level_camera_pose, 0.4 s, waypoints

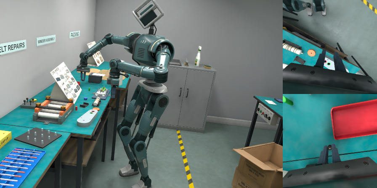R -461 589 2125, 0 100 0, -100 0 -4, 13. L -127 500 1498, 0 100 0, 25 0 -97, 27. Base. Camera 644, 4 30 95, 99 -12 0
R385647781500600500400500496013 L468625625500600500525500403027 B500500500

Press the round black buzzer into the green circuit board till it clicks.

R416641754500600500400500500008
